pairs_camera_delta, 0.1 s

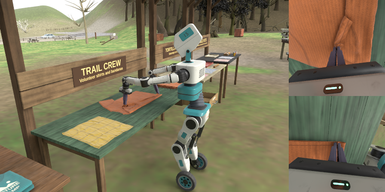R 162 -36 2738, 34 93 11, 79 -22 -58, 4. L -200 76 2367, -7 93 36, 85 24 -46, 4. Base. Camera 1654, -2 -95 -31

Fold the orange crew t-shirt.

R: position x=-3 y=+0 z=+2 rotation rx=+0.6 ry=-0.4 rz=+1.1 grip=-4 | L: position x=-1 y=+5 z=+2 grip=+1 | base forward=+0 left=+0 turn_left=+0.0
